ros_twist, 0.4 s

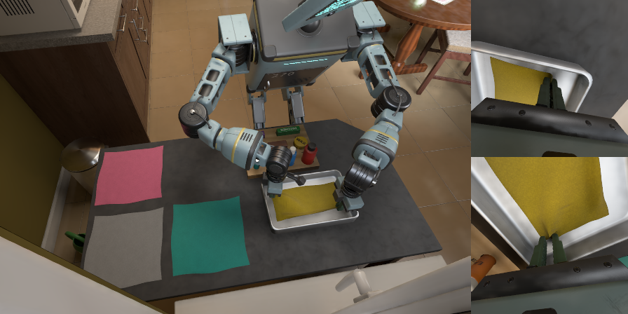R 545 -188 20, 1 -1 -100, 96 -30 1, 13. L 644 37 22, 1 0 -100, 100 -2 1, 3. Base. Camera 999 -393 925, -58 9 -81, 17 99 -1

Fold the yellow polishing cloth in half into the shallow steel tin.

right_twist: {linear: {x: -0.013, y: 0.003, z: 0.000}, angular: {x: 0.01, y: 0.00, z: 0.00}}
right_gripper: {position: 0.005}
left_twist: {linear: {x: 0.000, y: 0.000, z: 0.000}, angular: {x: 0.00, y: 0.00, z: 0.00}}
left_gripper: {position: 0.003}
cmd_vel: {linear: {x: 0.000, y: 0.000}, angular: {z: 0.000}}
